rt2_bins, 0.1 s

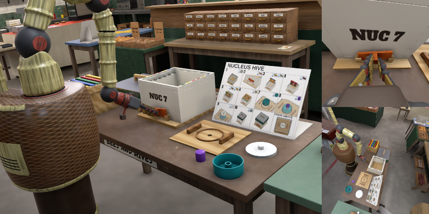R 523 -155 64, 75 -30 -59, -28 -95 12, 13. Base. Camera -771 -1105 676, 77 54 -35, 53 -84 -12

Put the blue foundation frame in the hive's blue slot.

0 128 128 128 130 128 129 241 128 128 128
